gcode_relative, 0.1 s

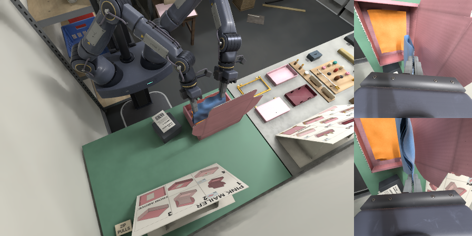R 512 175 1042, 45 2 -89, 90 1 45, 3. L 505 320 1052, 44 -24 -87, 89 1 45, 3. Base. Camera 855 -50 1754, -42 17 -89, 42 91 -3

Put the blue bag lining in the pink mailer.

T1 G91 G1 X5.5 Y9.7 Z-8.1 A0.0 B-0.3 C0.0 S3.0
T2 G91 G1 X4.9 Y9.3 Z-7.7 A0.3 B-0.3 C-0.1 S3.4
